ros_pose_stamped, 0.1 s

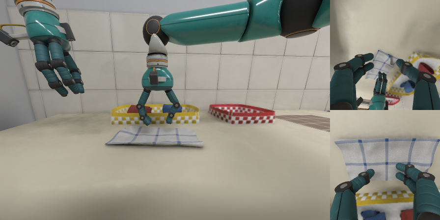R 512 -1 835, 0 -1 -100, 5 100 -1, 46, tips 0 -32 146, 12 31 147, -12 31 147. L 473 204 930, 7 -23 -97, 96 29 0, 49, tips 0 34 146, 12 -32 146, -12 -32 147. Base. Head -3 12. Camera 185 -5 933, 98 -5 -21, -5 -100 0
right_pose: {position: {x: 0.5121, y: -0.0011, z: 0.8349}, orientation: {x: -0.026, y: -1.000, z: 0.004, w: 0.001}}
right_gripper: {position: 0.0463}
right_thumb: {thumb_x: 0.0000, thumb_y: -0.0319, thumb_z: 0.1456}
right_index: {index_x: 0.0115, index_y: 0.0315, index_z: 0.1470}
right_middle: {middle_x: -0.0115, middle_y: 0.0314, middle_z: 0.1469}
left_pose: {position: {x: 0.4728, y: 0.2042, z: 0.9299}, orientation: {x: 0.592, y: 0.797, z: -0.073, w: 0.096}}
left_gripper: {position: 0.0488}
left_thumb: {thumb_x: 0.0000, thumb_y: 0.0336, thumb_z: 0.1455}
left_index: {index_x: 0.0115, index_y: -0.0323, index_z: 0.1463}
left_middle: {middle_x: -0.0115, middle_y: -0.0324, middle_z: 0.1465}
base: {forward: 0.0000, left: 0.0000, turn_left: 0.000}
head: {pan: -0.051, tilt: 0.210}

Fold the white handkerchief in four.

right_pose: {position: {x: 0.5114, y: 0.0050, z: 0.8199}, orientation: {x: -0.044, y: -0.999, z: 0.004, w: 0.001}}
right_gripper: {position: 0.0468}
right_thumb: {thumb_x: 0.0000, thumb_y: -0.0317, thumb_z: 0.1456}
right_index: {index_x: 0.0115, index_y: 0.0317, index_z: 0.1470}
right_middle: {middle_x: -0.0115, middle_y: 0.0316, middle_z: 0.1469}
left_pose: {position: {x: 0.4716, y: 0.2060, z: 0.9312}, orientation: {x: 0.592, y: 0.797, z: -0.075, w: 0.095}}
left_gripper: {position: 0.0496}
left_thumb: {thumb_x: 0.0000, thumb_y: 0.0332, thumb_z: 0.1456}
left_index: {index_x: 0.0115, index_y: -0.0321, index_z: 0.1464}
left_middle: {middle_x: -0.0115, middle_y: -0.0321, middle_z: 0.1466}
base: {forward: 0.0001, left: 0.0001, turn_left: 0.000}
